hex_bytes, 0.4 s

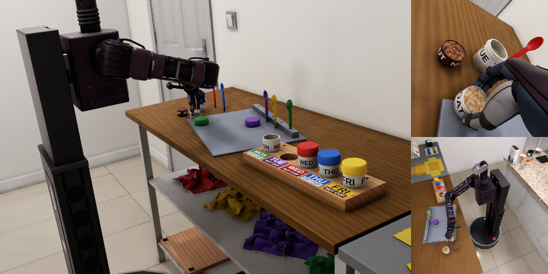R -94 509 1751, 0 100 0, 24 0 97, 41, tips 12 12 105, 20 65 106, 5 66 105, -8 34 55, -18 33 50. Base. Camera 549, -3 34 94, 100 9 0

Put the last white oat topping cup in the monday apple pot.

800801804800800800B5B80D8447F67FB7D77FA8007E37F38018077CE80B8047DD800800800
